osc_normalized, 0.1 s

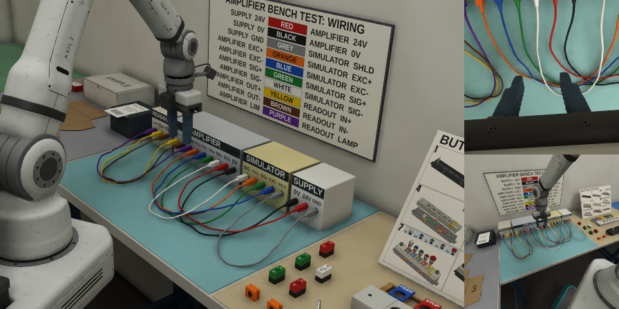R 530 -77 153, 1 -1 -100, -46 -89 0, 45. Base. Camera -719 -658 700, 86 31 -40, 35 -94 4

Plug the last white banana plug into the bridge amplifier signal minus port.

done
